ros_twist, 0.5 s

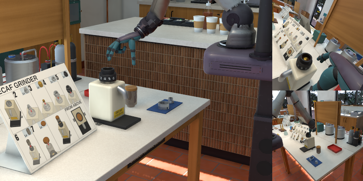R 542 -9 250, 5 32 -95, 86 47 20, 94, tips 15 -7 124, 24 101 125, 6 101 126, -10 41 66, -22 39 59. Base. Camera -216 1616 675, 37 -88 -30, -92 -39 1

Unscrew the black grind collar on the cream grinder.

twist: {linear: {x: 0.040, y: 0.126, z: -0.010}, angular: {x: -0.51, y: -0.10, z: 0.99}}
gripper: {position: 0.094}
thumb: {thumb_x: 0.000, thumb_y: 0.000, thumb_z: 0.000}
index: {index_x: 0.000, index_y: 0.000, index_z: 0.000}
middle: {middle_x: 0.000, middle_y: 0.000, middle_z: 0.000}
ring: {ring_x: 0.000, ring_y: 0.000, ring_z: 0.000}
little: {little_x: 0.000, little_y: 0.000, little_z: 0.000}
cmd_vel: {linear: {x: 0.000, y: 0.000}, angular: {z: 0.000}}
